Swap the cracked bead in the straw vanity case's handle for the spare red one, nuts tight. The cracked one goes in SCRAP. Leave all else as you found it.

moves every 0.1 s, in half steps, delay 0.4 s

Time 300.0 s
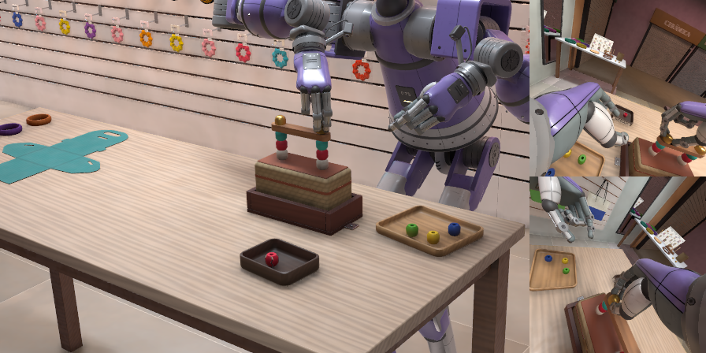C521 R521629660500600500488500401013t515534623i524562625m506561624r490543556e481586745 L556623641422557525531500595022t515479624i515427625m506457574r490460566e651647680

R499504498501566502500e553480467
R499504498500564500500
R499504498500564500500e548510463
R500504500502566499500
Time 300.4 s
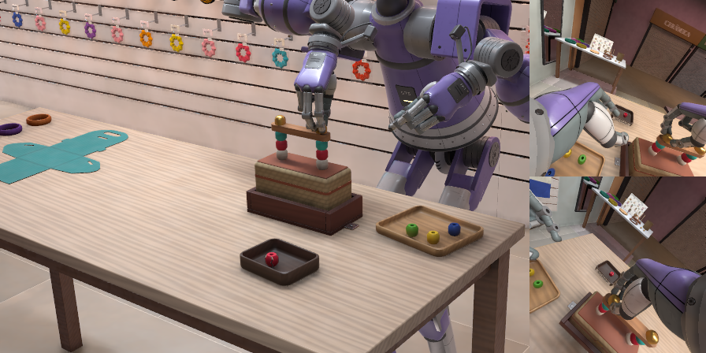C521 R521629659501600500444500417013t514534623i524562625m506561624r490543556e490581739 L556623641422557525531500595022t515479624i515427625m506457574r490460566e651647680

R500504500502564499500
R500504500503546501500
R500504500503522501500
Rt505516495i499493498m500493497
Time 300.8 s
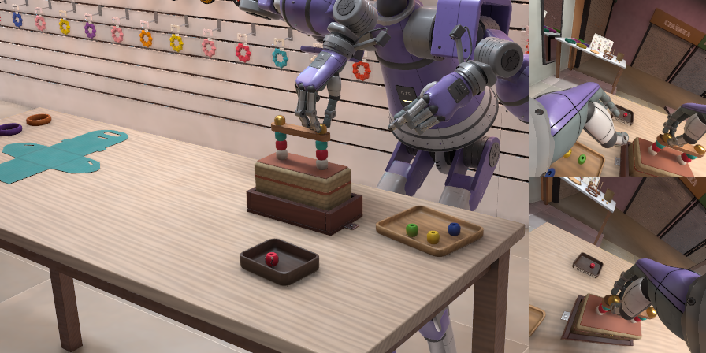C521 R521629659500600499412500453013t514534623i524561625m506561624r490543556e500581732 L556623641422557525530500595022t515479624i515427625m506457574r490460566e651647680

Rt504510497i499496499m500496498
R500500500500500500500t504504499i499498500m500498499r500499502
hold
Rt503504499m500499499r500499504
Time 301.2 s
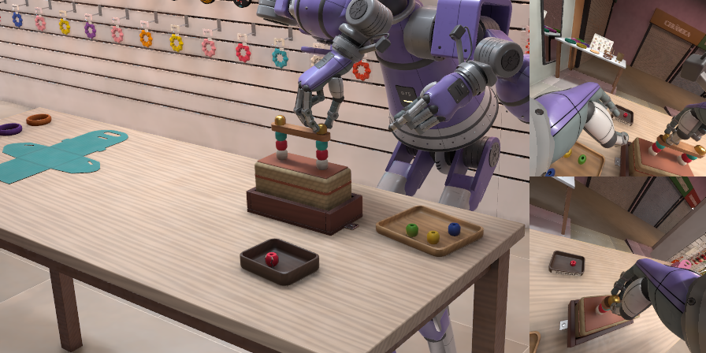C521 R522629659500600500402500478013t513534623i524561625m506561624r490543556e506582729 L556623641422557525531500595022t515479624i515427625m506457574r490460566e651647680

Rm500499500
Rt503505499i500498499r500499503
R499502498t502503500i500499500m500499500r500500501
R499504498t500501500i500499500m500500499r500500498
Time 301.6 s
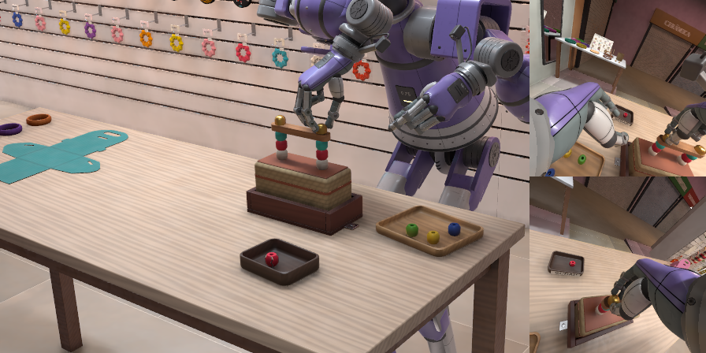C521 R522629659500600500402500478014t514532624i524562625m506561624r490542558e506582729 L556623641422557525531500595022t515479624i515427625m506457574r490460566e651647680

Rt500499500i500501500m500501500
Rt500499500i500502500m500502500
Rt501498500i500503500m500503500
Rt501498500i500503500m500503500
R500502500t501495500i500505500m500505501r500500503
Rt501494500r500499505
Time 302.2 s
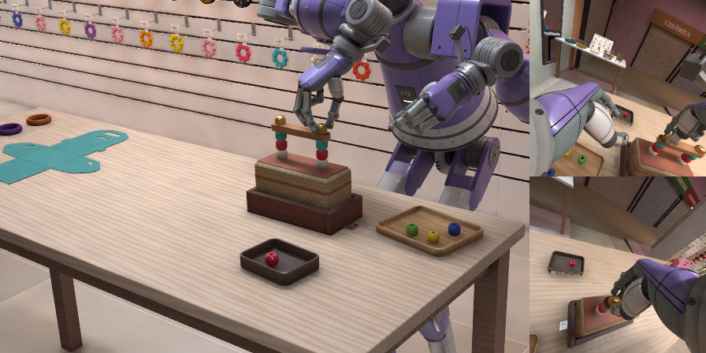C521 R522629659500600500402500478017t513531624i524563625m506562624r490541559e506582728 L556623641422557525531500595022t515479624i515427625m506457574r490460566e651647680

Rt501496500m500503501r500499505
Rm500502501r500500504
hold
hold
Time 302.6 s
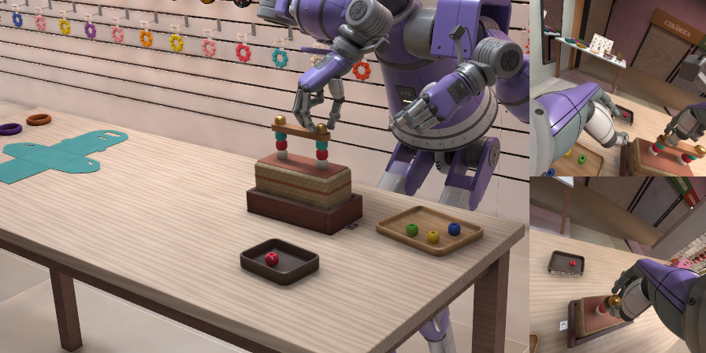C521 R522629659500600500402500478023t514528624i524567625m506566624r490541559e506582728 L556623641422557525531500595022t515479624i515427625m506457574r490460566e651647680

R500498500500484500500r500500501
R500498500500466500500
R501498502500444500500
R500498500500426500500e439494539
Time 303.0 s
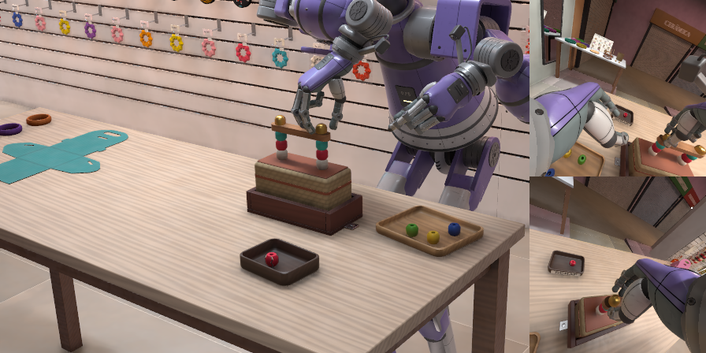C521 R522629659500600500402500478030t515524624i524569625m506569625r490541565e506582728 L556623641422557525531500595022t515479624i515427625m506457574r490460566e651647680

R498500501500416500500
R498500501500416500500
R498502501499416498500
R498502501499416498500e444524541
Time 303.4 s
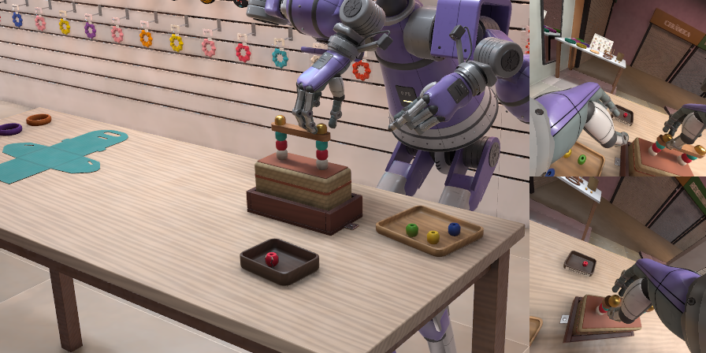C521 R522629659500600500418500442030t515524624i524569625m506569625r490541566e496581734 L556623641422557525531500595022t515479624i515427625m506457574r490460566e651647680

R498504501500416500500
R498504501500422500500
R497502499499450498500
hold
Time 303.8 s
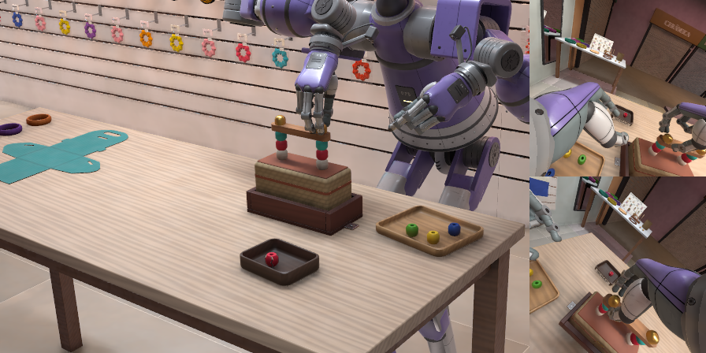C521 R521629659500600500460500408030t515524624i524569625m506569625r490541566e486584741 L556623641422557525531500595022t515479624i515427625m506457574r490460566e651647680

hold
Rt500502500i500497500m500497500
R500500500t500508500i500491500m500491500
Rt500506500i500494500m500495500
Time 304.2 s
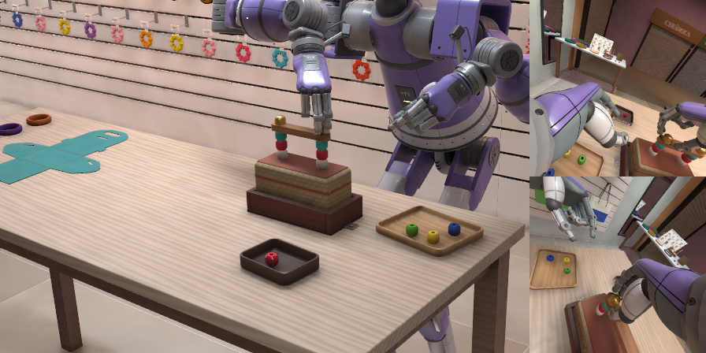C521 R521630659500600499505499400030t515524624i524569625m506569625r490541566e478590746 L556623641422557525531500595022t515479624i515427625m506457574r490460566e651647680

Rt501506499i499497499m500497499r500500499
Rt501513496i499494498m500495497r500500497
Rt502520493i498490496m500491495
Rt502520493m499491496r500500497
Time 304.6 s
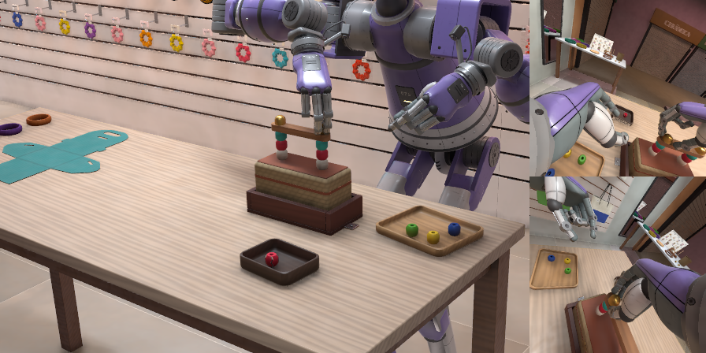C521 R521630659500600499504499400019t515529624i524563626m506563626r490541566e478590746 L556623641422557525531500595022t515479624i515427625m506457574r490460566e651647680

Ri499490497m499491497r500500497
hold
Rr500500497
Rt502516495i498492497m500494497
Rt501512496i498494498m500495498r500501497
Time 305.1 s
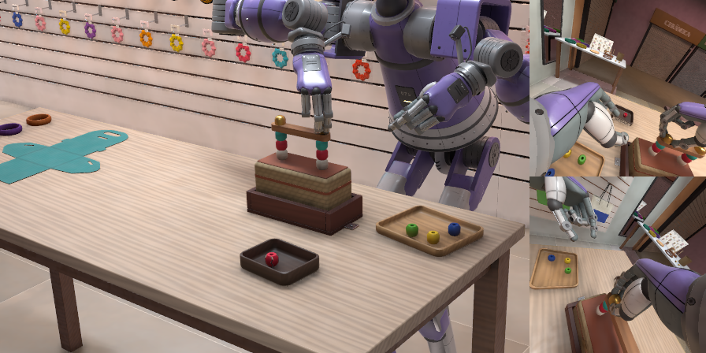C521 R521630659500600500504500400015t515532623i523562625m506561624r490541562e478590746 L556623641422557525531500595022t515479624i515427625m506457574r490460566e651647680

R500500500r500501497
R500500500500502500500
R500500500500514500500r500501499
R500500500501530502500
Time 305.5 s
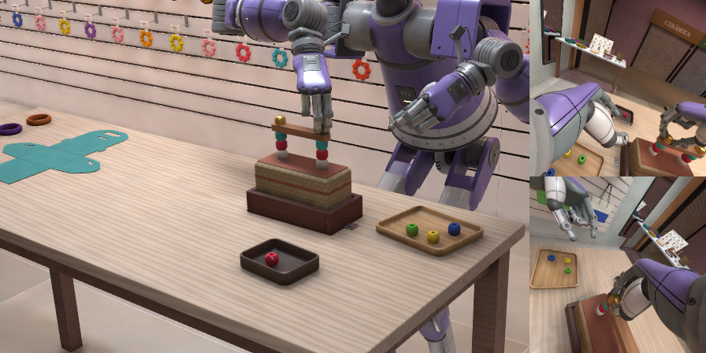C521 R521630659500600500504500400015t515532623i524561625m506561624r490541559e478590746 L556623641422557525531500595022t515479624i515427625m506457574r490460566e651647680

R502500499503544501500
R502500499502556499500e529470481
R500498500500560500500t503514496i499493498r500501499
R500498500498562501500t504513497
